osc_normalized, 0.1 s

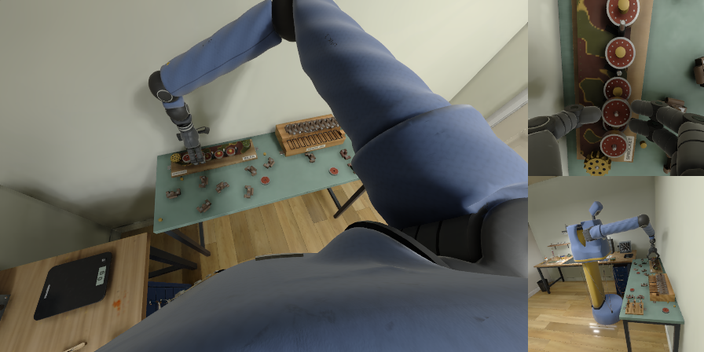R 740 130 860, 1 0 -100, -100 0 -1, 41, tips 0 -33 159, 15 31 160, -15 30 160. Base. Head -16 57. Camera 125 -21 1532, 52 -15 -84, -27 -96 0

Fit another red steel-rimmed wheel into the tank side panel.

[-0.015, -0.019, 0.050, 0.000, 0.000, 0.000, 0.42, 0.000, -0.023, 0.000, 0.000, 0.024, 0.007, 0.000, 0.024, 0.006, 0.000, 0.000, 0.000, 0.000, 0.000]
